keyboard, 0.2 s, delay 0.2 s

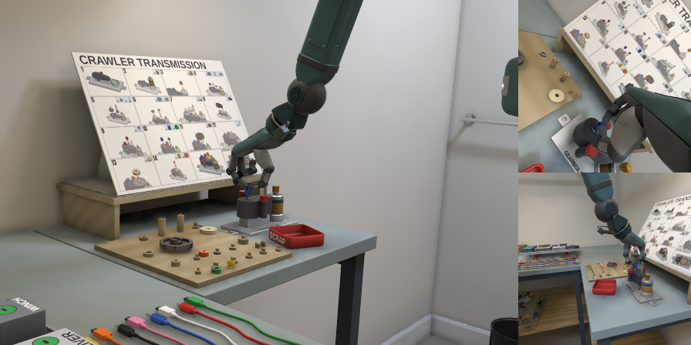R -10 249 1248, 1 100 9, -87 -3 49, 2, tips 18 34 107, 18 58 108, 6 45 63. Base. Camera 336, 1 17 99, 100 -5 0

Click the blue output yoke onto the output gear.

> f8 x2 thumb 0 2 -1 index 0 -1 -1
